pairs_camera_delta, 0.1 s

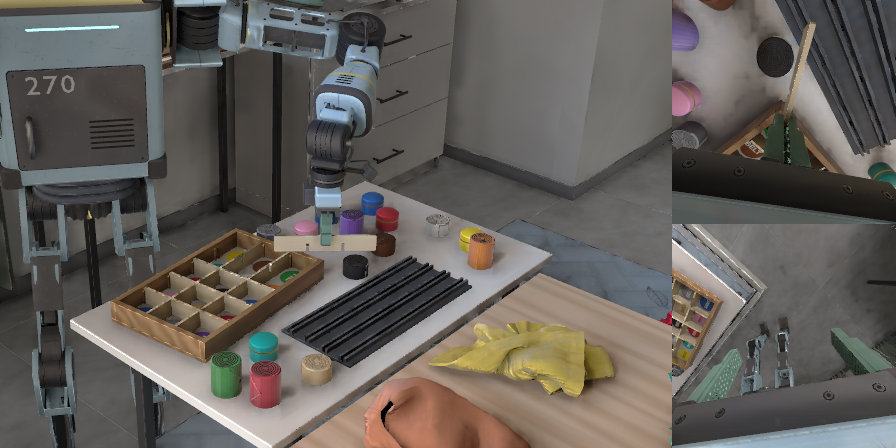R -626 -151 1666, -4 89 46, -97 8 -24, 110. L -20 27 1961, -3 89 46, 7 46 -88, 4. Base. Camera 1025, 3 -89 -46

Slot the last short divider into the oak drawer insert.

R: position x=+0 y=+0 z=+0 | L: position x=-35 y=-4 z=-1 rotation rx=-0.2 ry=+8.1 rz=+4.4 grip=-4 | base forward=+0 left=+0 turn_left=+0.0
